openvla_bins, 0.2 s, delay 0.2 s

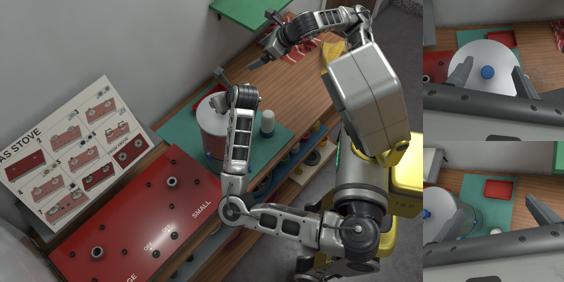R 152 -284 1237, -55 20 81, 40 -79 47, 110. L 38 -130 1167, -22 -9 97, 90 -41 17, 71. Base. Camera 1276, -9 -54 -84

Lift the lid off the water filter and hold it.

128 128 128 128 128 128 255 128 130 130 128 128 128 165 128 128 128
